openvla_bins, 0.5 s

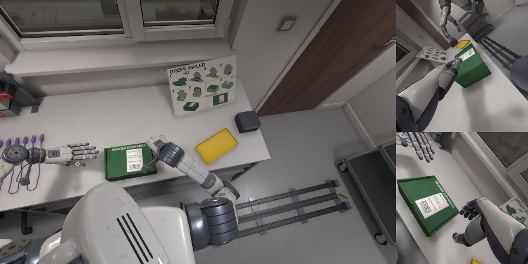R -191 93 888, -12 43 90, -60 -75 27, 50, tips 15 14 124, 21 80 125, 4 79 125, -12 79 122, -28 81 109. L -554 140 895, 10 37 92, -95 31 -2, 30, tips 55 -104 74, 27 -144 97, 4 -153 102, -18 -145 98, -40 -123 85. Base. Camera 1793, 12 -43 -89

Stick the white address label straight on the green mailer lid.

128 128 128 128 128 128 133 128 128 128 128 128 128 128 128 128 128 128 128 128 128 128 127 128 127 128 128 128 79 128 128 128 128 128 128 128 128 128 128 128 128 128 128 128 128 128 128
